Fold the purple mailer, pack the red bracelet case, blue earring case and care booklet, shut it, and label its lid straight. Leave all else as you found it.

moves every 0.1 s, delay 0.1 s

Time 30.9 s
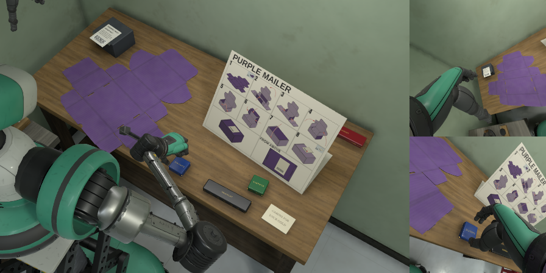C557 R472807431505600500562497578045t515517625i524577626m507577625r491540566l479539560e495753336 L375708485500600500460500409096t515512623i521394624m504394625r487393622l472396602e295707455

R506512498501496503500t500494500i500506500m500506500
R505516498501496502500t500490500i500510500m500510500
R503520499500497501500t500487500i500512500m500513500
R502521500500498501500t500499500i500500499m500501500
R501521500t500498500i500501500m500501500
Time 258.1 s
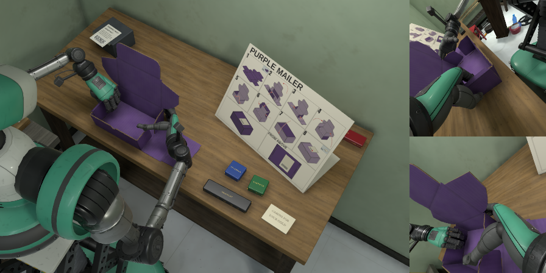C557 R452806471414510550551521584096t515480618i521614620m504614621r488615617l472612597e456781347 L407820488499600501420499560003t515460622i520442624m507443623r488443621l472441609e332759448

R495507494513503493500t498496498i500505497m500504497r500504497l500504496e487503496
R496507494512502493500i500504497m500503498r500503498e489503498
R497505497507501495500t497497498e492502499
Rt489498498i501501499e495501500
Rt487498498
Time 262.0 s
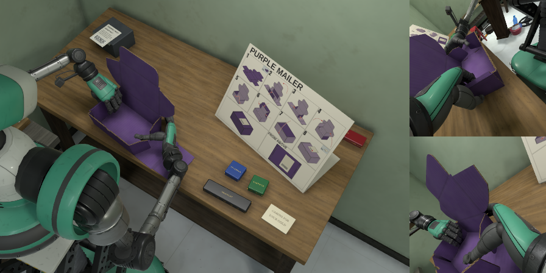C557 R450810466417510555555493583096t515481619i521612620m504613621r487614618l472609599e451782344 L408820487500600500420500560014t515467624i521438625m504438625r487437622l473437609e333760448

hold
hold
R500496500493499504500i500501500m500501500
R502492502487498508500t500499499m500502499r500501499l499503498
R503490502485498509500
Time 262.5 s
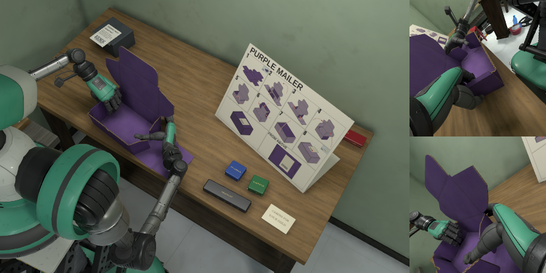C557 R450809466417510555555497584096t515481619i521613620m504613621r487614618l472609599e452781343 L408820487500600500420500560014t515467624i521438625m504438625r487437622l473437609e332760447

R502490502486498508500t500497499i500503498m500503498r500503498l500504497
R501494502490499506500t500497499
R501497502495500503500i500503498m500503499r500503498l500502498
R500499502t498496498i500503498m500503498r500503498l500503497
R500499502t500498498l500502498
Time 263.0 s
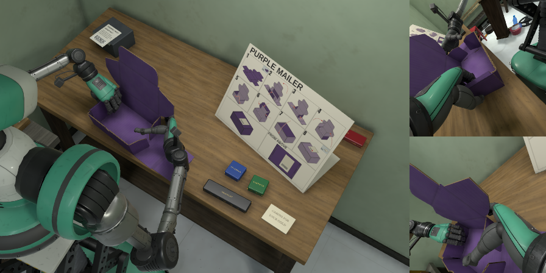C557 R450805467414510550551521583096t515478618i521616618m504617619r487617615l472614596e466777341 L408820487500600500420500560014t515467624i521438625m504438625r487438622l473437609e332760447

R500500502t500495497i500504497m500504497r500504497l499504496
R500501502t501498498i500502498m500502498r500502499
R499501502501499500500t500495496i500505496m500505496r500505496l498506494
R499500502t500498498i500503498m500502498r500502498l499504497
R500500502t500495496i500505496m500505496r500505495l498507493
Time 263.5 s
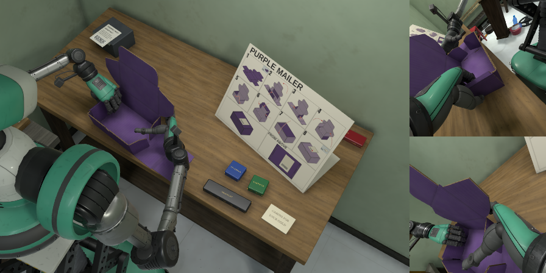C557 R450806468414510550551520584096t515472614i522621614m504622615r487622612l472615594e466777343 L408820487500600500420500560014t515467624i521438625m504438625r487438622l473437609e332760447

Rr500504497
R500500502501500499500t500495495i499505495m500506495r500506496l498506493
Rr500504497
R499500501
hold
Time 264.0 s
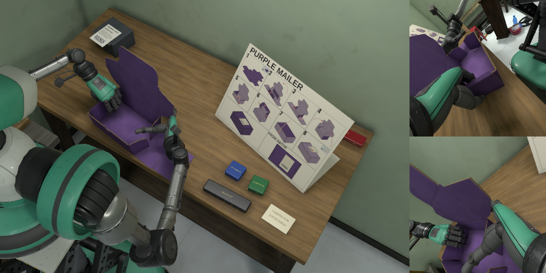C557 R450806469414510550551519584096t515465608i521628608m504629609r487629606l469624585e465777344 L408820487500600500420500560014t515467625i521438625m504438625r487438622l473437609e332760447

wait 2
L500500501t500496499i500502500
R500500500 L499501502500501500500t501490497i500504499m500502499r500502499
L499501502500502500500t502480492i500510497m500506498r500503499
L499501502500503500500t504471486i499515494m500509496r501505499l500501500
Lt505466480i499519491m500511495r501506498l500502500
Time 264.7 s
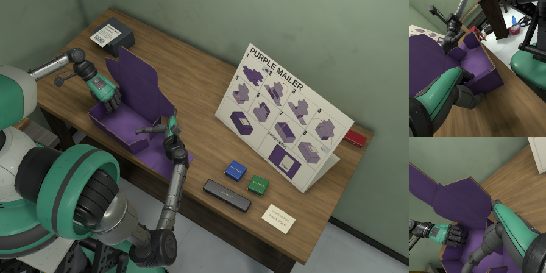C557 R450806469414510550551519584096t515465607i521628608m504630609r487630605l469625584e465778344 L408821487500600500421500561006t515461623i521441624m504439625r487439621l473437609e333760448

L499500501500502500500i499520491m501511495r501506498
L499500502500502500500t504467481i499521491m501511495
L499501502500502501500l500502500
Li502522490
Li504523490r500502500
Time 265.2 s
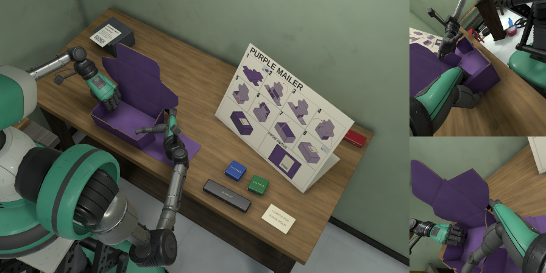C557 R450806469414510550551519584096t515465607i521628608m504630609r487630605l469625584e465778344 L407821488500600500423500564002t515459622i516441624m504442624r488443620l473439609e335759449

hold
Ll500501500
hold
hold
hold
R499502497504500498500 Lt502468481r500502499l500501500
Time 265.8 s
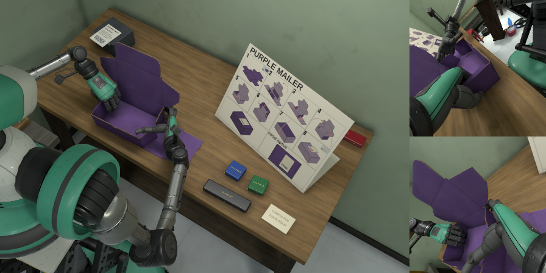C557 R450806469414510550551519584096t515465607i521628608m504630609r487630605l469625584e465778344 L407821488500600500423500564002t517459622i520440625m504442624r488444620l473442609e335759449

R497505495508499496500
R497508496510499494500
R498508498510500494500
R499508499506500496500t497500500i501500500
R499507499503500498500
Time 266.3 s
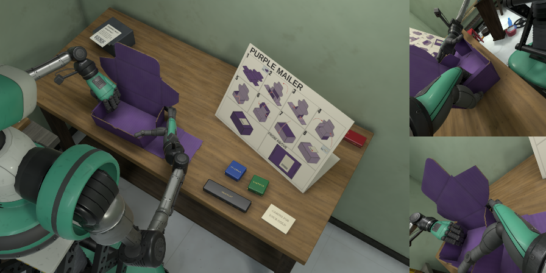C557 R450807468414510551551504586096t524465607i519629607m504630609r487630605l469625584e457780345 L407821488500600500423500564002t517459622i520440625m504442624r488444620l473442609e335759449

Rt488500500i502500501 Lt501468482i500524489l500501500
Rt486500500i503500501
Rt484500500 Lt500470483i500523489m500509496
R498505499t483500499 L500500500t499473486i501521491m500508497r500501500
Rt482500499 L500500499t499480491i500516494m500506498
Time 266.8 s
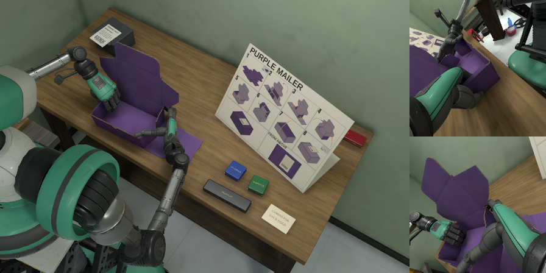C557 R450808468414511550551504586096t524464607i520629608m504630609r487630605l469625584e457780345 L407821488500600500423500564002t517459622i521440625m504442624r488444620l473443609e335759449

Rt481501499i503499501 L500500498t499493497i498506498m500502499r499500500
Rt480501499 L500499497500501500500t498499500i496500500m500499500r500499500
Rt482501499 L501499497t499500500i498499500m500498500r500498500l500499500
Rt481502499i502500500 L501499497t499500499i499498500m500498500r501498500l500498500
Rt481502500 Li500498500m500498500r500498500l500497500
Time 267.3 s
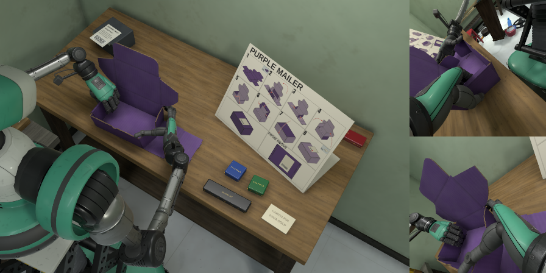C557 R449807468414511550551505586096t522463606i522629608m504630609r487630605l469625584e458780345 L407821487500600500424500565008t517463624i519439625m504441624r488443620l473443609e334759448

Rt480502500 Lr500498500
hold
Rt482501499 L501500500t500496499
Ri500500499 Lt500496498i500501499
Rt484501498 Lt500495498
Rt490502501i499500500m500497503r500497502l501498502 Lt500494498
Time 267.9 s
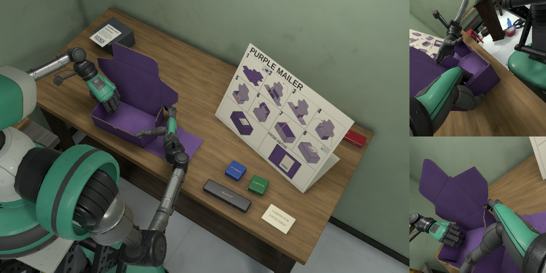C557 R450807468414511550551505586096t519465608i522629608m504630609r487630605l469625584e458780345 L407821487500600500424500565011t517464623i519437625m504439624r488441620l473440609e333759448

R499508497t494504503i499497502m500498501r500494505l502495505 Lt499500501i501500501m500499501r500500501l499499500
R499508497504500499500t495516510i499491506m500495502 Lt500493498i501504499m500501500
R500507497t495528514i499484508m500492502l501498503 Lt501484495i501509498m500503499
R500505497504500499500t495534513i500481508m500490503r500498502l501499502 Lt501485495i500507498
Rt494529509i500484507m500492504r500497502l501498503 Lt500489497r500501500l500501500
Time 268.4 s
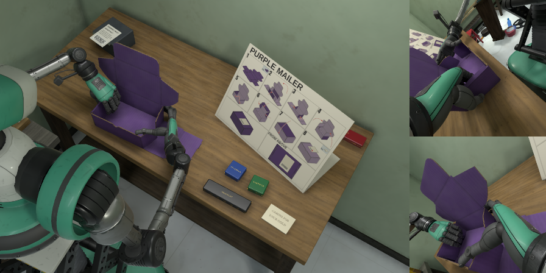C557 R450808468414511550551503586096t525481617i520621613m504624611r487624610l471620589e458780345 L407821487500600500424500565008t517463623i520439624m504440624r488441621l472439609e333759448

R500504498503500499500t493522505i500486506m500495503r500497502 Lt500495499i500502500m500500501
R500504497503500499500t493516502i500487505m500496502r500497502l500497502 Lt499498500i500501500
R502500499t497513500i500491503m500494503r500498502l500498502 Lt500501500i500501500m500500501
R500500499t498510499i500492504m500493504 Lm500502500r500503500l500502500
Rt498500499i500496503m500496504r500496503l500498502 Lt501500500
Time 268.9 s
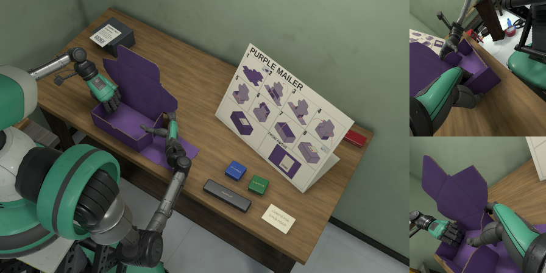C557 R451809467415511551551500586076t518517627i520602620m504613616r487620613l471617592e455781345 L407821487500600500424500565007t516462623i521439625m504440625r488441621l473440609e333759448

Rt497458491i501517496m500506502l500497503 Lt501500500m500501499
Rt495455490i502525491m500510498r500500499l501500500 Li500499500r499500500
Rt497463489i501516494m500508498r500502498l500501499 Lt500500501
Rt498481490i500504498 Lt499500500m500500501r500501500
Rt501491495i500498501r500501500
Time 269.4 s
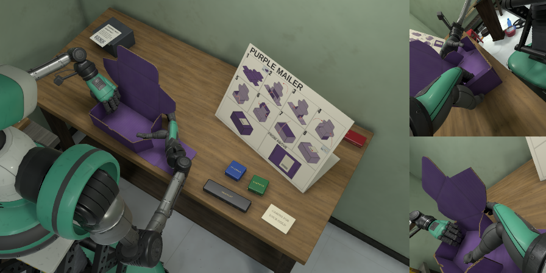C557 R451809467414510551551499586096t513478618i521620616m504618618r487618614l472615594e455781345 L407821487500600500424500565010t516465624i520439625m504441625r487442622l473442609e333759448

Rt501501500
hold
Rt501504502
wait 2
R500495500494500505500
R500491500488500509500i500501500l500502498
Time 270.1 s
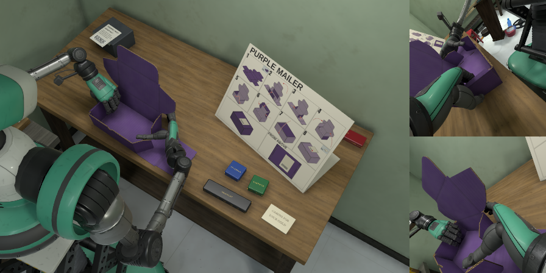C557 R451809467415510551551499586096t515475616i521618616m504619618r487619614l472614595e455781345 L407821487500600500424500565011t515465624i520438625m504440626r487443622l473442609e333759448

R500490499486500510500
R500491498487501509500t500497498i500502498m500503498r500503498l499504496
R500494495491502504500i500502498m500503497l499504496
R499497492495502499500t500498499m500502498
R498500490497502497500t500496498i500504497m500503497r500503497l499504496
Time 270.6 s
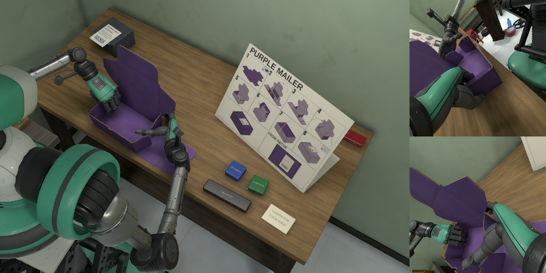C557 R451805466414509550551524583096t515473614i521620615m504621616r487622612l472615594e467776340 L407821487500600500424500565011t515465624i520438625m504441626r487443622l473442609e333759448

R498500490498503497500t500497498i500503498
R498501490497503497500t500495496i500505496m500505496r500505496l498506494
R499500490497502497500t500498498i500502498m500503498r500503498l499504496
R499500490498502497500t500496496i500505496m500505496r500505496l499504495e514490490
R499501491499502496500t500498498i500502498m500502498r500502498l499503496
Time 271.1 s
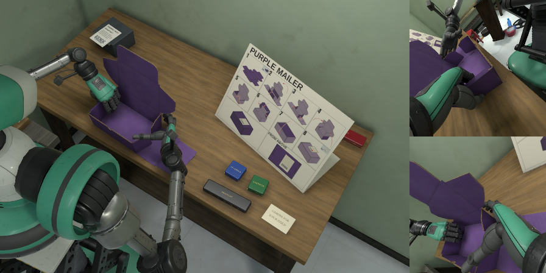C557 R450806461417516554556526579096t515467610i521626611m504627612r487627608l471620589e472773333 L407821487500600500424500565011t515465624i520438625m504441626r487443622l473442609e333759448

R499506492503501492500t500497496i500503497m500503497r500503497l499504495
R500510494508501488500t500498498l499504496
R500513495511500486500l499504496
R501513496511499487500
R500509497507500492500
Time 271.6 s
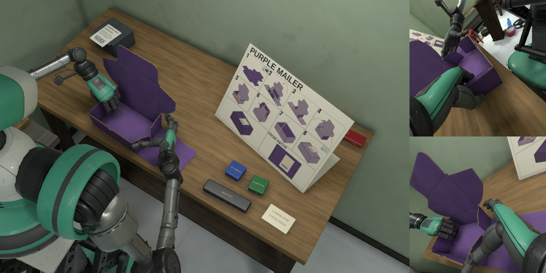C557 R450810457422525557561509579096t515464606i521630607m504630608r487631605l470624584e465775329 L407821487500600500424500565011t515465624i520438625m504441626r487443622l473442609e333759448

hold
R501501500500500499500
R501500500
hold
R498499500
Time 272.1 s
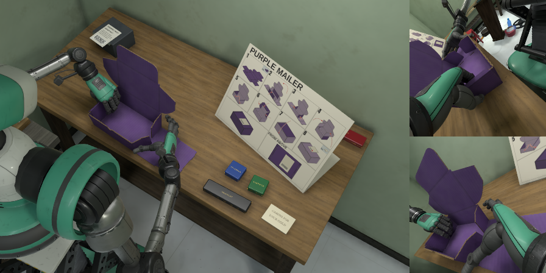C557 R451812456424528559561500579096t515464606i521630607m504631608r487631604l470624585e458777329 L407821487500600500424500565011t515466624i520438625m504441626r487443622l473442609e333759448

R494500504 Lt500499500
R491500507
R489500509
R489499509
R493499505
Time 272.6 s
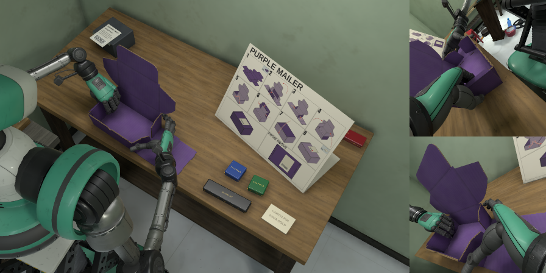C557 R447812459424528559561500579096t515464606i521630607m504631608r487631604l470624585e457778331 L407821487500600500424500565011t515466624i520438625m504441626r487443622l473442609e333759448

R497500502
hold
hold
R500499500500500500500m500497502r500498502l500499501
Rt500504503i500497502m500498501r500494505l501497504
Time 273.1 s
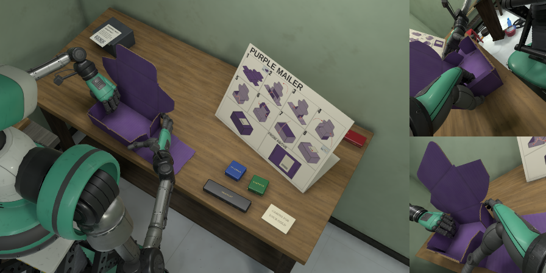C557 R446812460424528558561500579096t515463606i521631606m504630608r487631605l470624585e458778332 L407820487500600500424500565014t515469625i520438625m504441626r487443622l473442609e333759448

R501499500t500505503i500496502
R501499499t500505504
R502499499i500497502
R502499499
R502499499i500497502r500499501l500499501
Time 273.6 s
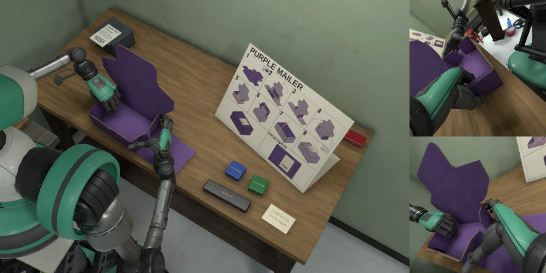C557 R447812460424527558561500579096t515466608i521629607m504628609r487625609l471621589e458778331 L407820487500600500424500565014t515468625i520438625m504441626r487443622l473442609e333759448

R502499499i500497503m500499501
R502499499t501503502r500499501
Rm500498501r500499501l500499501
Rt501503502i500497502m500498501r500498501l501499501
hold
hold
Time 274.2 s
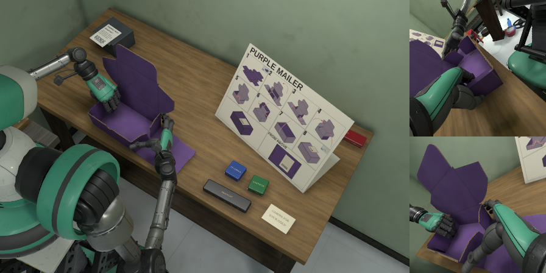C557 R447811459424528558561500579096t515467609i521627609m504626611r487622611l471619591e458778331 L407821487500600500424500565013t515468625i520438625m504441626r487443622l473442609e333759448

R498499501m500500501
R496499503
R495500504r500500501
R494500505t500503502i500497502
R495500504
hold
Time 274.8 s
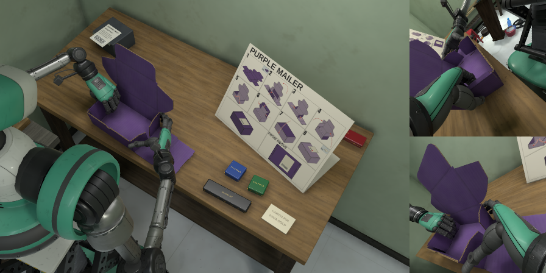C557 R446811460424527558561500579096t515467609i521627609m504626612r487622612l471619591e458778332 L407820487500600500424500565016t515471625i520438625m504441626r487443622l473442609e333759448

hold
Rt501504503
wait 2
Rt500502501i500498501
Rt500500499i500500501
Rt500499499i500501499m500501499r500501499l500501499
Rt500498499i500502498m500502498r500502498l499502498
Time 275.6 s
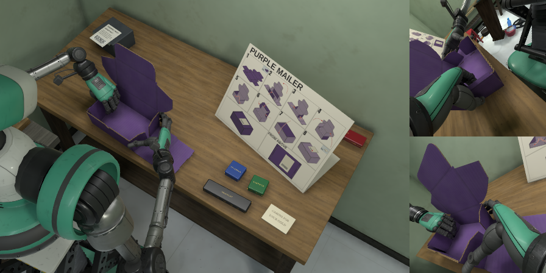C557 R446811461423527558561500580096t514466608i521628609m504626612r487622612l471619591e458778332 L407820487500600500424500565017t515471625i520438625m504441626r487443622l473442609e333759448

Rt500499499m500502498r500503498
Rr500502499
R503499498t501500500m500501499r500501499l500501499
R509497493m500501499
R515495488499499498500t502501501
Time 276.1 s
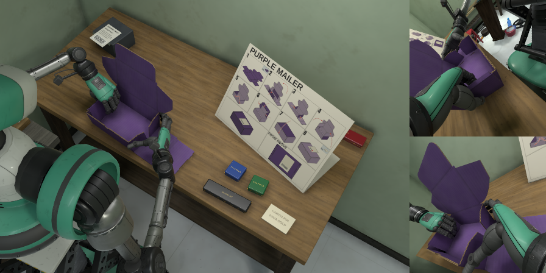C557 R446811460423527558561500580096t513464606i521630607m504629609r487625610l471621589e458778332 L407820487500600500424500565016t515470625i520438625m504441626r487443622l473442609e333759448

R518492485498497496500r500501499l500501499 Lt500496499
R516488486497494493500t501502501i500498501r500504496l499503497
R511486489495491489500t500505504i500496503m500499501e544475494
R507485491494490487500t500500501i500499501m500501500r500502499l500501499e549470498
R506485491494490487500t500506504i500496502m500498501e543470501
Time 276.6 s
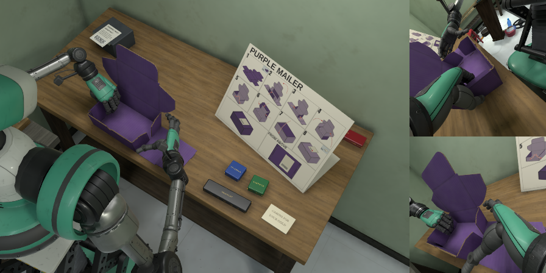C557 R453807453423538550554498584096t515466608i521628608m504629609r487628606l470623586e472771327 L407821487500600500424500565013t515468625i520438625m504440626r487443622l473442609e333759448

R506485492494489487500t500500501i500499502m500498502r500498502l500500501 Lr500502499
R506484492494489487500t500503502i500498501m500499500
R505484491494489487500t500509506i500495503m500497501r500498501l500499501
R505484492494490487500t500500501i500499501m501500500 Lm500501499
R505485492494490487500t500505502i500496502m500498501r500498502l501499502 Lr500501500
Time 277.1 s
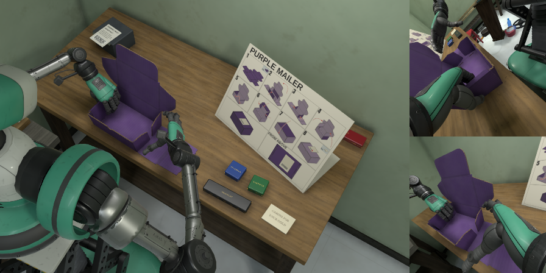C557 R456800448427562530536497593096t515471613i521624611m504627610r487627608l470622587e489757327 L407821487500600500424500565013t515468625i520438625m504440626r487443622l473442609e333759448

R505485492494489487500t500495497i501501500m500500501l501500500
R504488494495491490500t500500499i500499501m500501500r500499501l500499501
R502494497t500510506i500494503m500498501
Rt500498500i500501500m500499502 Lr500502499
R499500499500500500500t500499500i500500501m500499501
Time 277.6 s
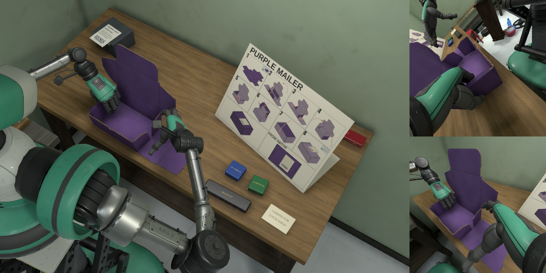C557 R459794444437577514522500598096t515474614i521621614m504626611r487625610l471619590e496749330 L407821487500600500424500565013t515468625i520438625m504440625r487443622l473442609e333759448

Rt500508504i500495503m500497502
R500500500t500496497i500502498m500499501
Ri500504497
hold
hold
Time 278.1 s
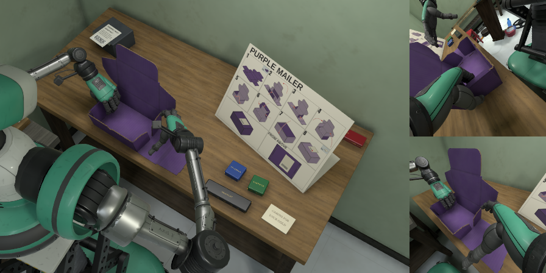C557 R459794444437577514522500598096t515472614i521622613m504624613r487625610l471619590e496749329 L407821487500600500424500565013t515468625i520438625m504440625r487443622l473442609e334759448

R501500500
hold
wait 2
Rt500500501i500500501l500501499
Rt500504503i500496504m500497502r500499501
Rt502509507i500488509m500492507r500494504l500498502
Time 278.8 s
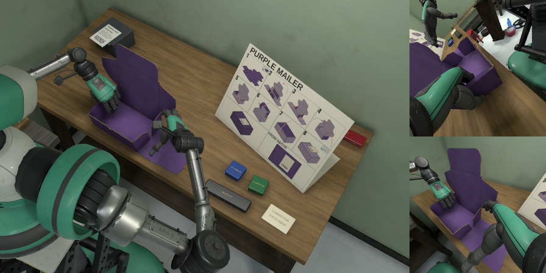C557 R459794444437577514522500598096t515470612i521624612m504624613r487625610l471620590e496749329 L407821487500600500424500565013t515468625i520438625m504440625r487443622l473442609e334759448

Rt502514509i500487509m500486510r500489508l500493507
Rt500514507i500488507m500486509r500486509l500490509
Rt500509504i500492504m500490505r500490507l501488509
Rt498505502r500493504l501491506
Rt499502501r500496502
